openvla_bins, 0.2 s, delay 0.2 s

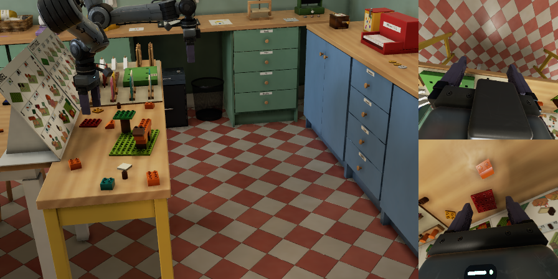R -412 -114 1695, 4 92 40, -21 40 -89, 75. L -79 -350 2046, 4 92 40, 9 40 -91, 94. Base. Camera 1389, -4 -92 -40

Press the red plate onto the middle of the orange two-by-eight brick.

126 133 132 128 126 127 203 128 128 128 128 128 128 255 128 128 128
